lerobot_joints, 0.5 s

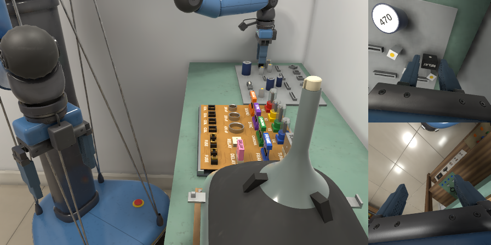R joints 17 -9 121 0 -113 -9, 357 -301 862, 0 0 -100, 14 99 0, 94. L joints 56 27 64 0 -90 -27, 366 646 799, 0 0 -100, -50 87 0, 40. Torso joints 698. Base. Camera 782 -547 1221, -48 72 -51, 84 55 -2
{"right_j1.pos": 17.4, "right_j2.pos": -8.6, "right_j3.pos": 121.1, "right_j4.pos": 0.2, "right_j5.pos": -112.6, "right_j6.pos": -9.0, "right_grip.pos": 100, "left_j1.pos": 56.3, "left_j2.pos": 27.0, "left_j3.pos": 63.7, "left_j4.pos": -0.2, "left_j5.pos": -90.5, "left_j6.pos": -26.6, "left_grip.pos": 42, "t1.pos": 697.9, "forward.pos": 0.0, "left.pos": 0.0, "turn_left.pos": 0.0}

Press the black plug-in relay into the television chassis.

{"right_j1.pos": 17.3, "right_j2.pos": -8.6, "right_j3.pos": 121.0, "right_j4.pos": 0.2, "right_j5.pos": -112.6, "right_j6.pos": -9.0, "right_grip.pos": 100, "left_j1.pos": 56.2, "left_j2.pos": 27.2, "left_j3.pos": 61.1, "left_j4.pos": -0.2, "left_j5.pos": -88.1, "left_j6.pos": -26.5, "left_grip.pos": 0, "t1.pos": 697.9, "forward.pos": 0.1, "left.pos": 0.0, "turn_left.pos": 0.0}
